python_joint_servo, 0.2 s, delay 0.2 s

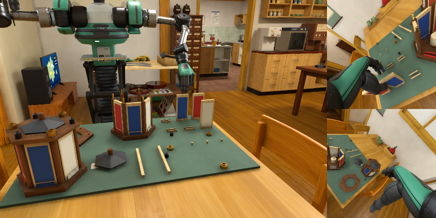R joints 79 72 -40 109 89 -91 14, 444 -303 558, 0 1 -100, 94 35 1, 96, tips 15 -12 123, 21 106 124, 4 106 125, -13 107 122, -28 104 102. L joints 33 87 -60 110 50 -33 44, 435 396 185, 0 -1 -100, -100 1 0, 31, tips 15 -24 125, 23 -70 125, 6 -70 126, -10 -40 66, -21 -39 60. Torso joints 370. Base. Camera 1469 52 468, -92 21 -34, 23 97 0
right.servo_j([1.374, 1.258, -0.705, 1.895, 1.561, -1.580, 0.248])
right.gripper.move(0.096)
right.move_thumb(0.015, -0.012, 0.123)
right.move_index(0.021, 0.106, 0.124)
right.move_middle(0.004, 0.106, 0.125)
right.move_ring(-0.013, 0.107, 0.122)
right.move_little(-0.028, 0.104, 0.102)
left.servo_j([0.572, 1.513, -1.039, 1.915, 0.869, -0.578, 0.760])
left.gripper.move(0.031)
left.move_thumb(0.015, -0.024, 0.125)
left.move_index(0.023, -0.070, 0.125)
left.move_middle(0.006, -0.070, 0.126)
left.move_ring(-0.010, -0.040, 0.066)
left.move_little(-0.021, -0.039, 0.060)
torso.move(0.370)
base.move(0.000, 0.000, 0.000)

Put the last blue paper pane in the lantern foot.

left.servo_j([0.566, 1.504, -1.041, 1.912, 0.840, -0.581, 0.778])
left.move_little(-0.021, -0.039, 0.059)
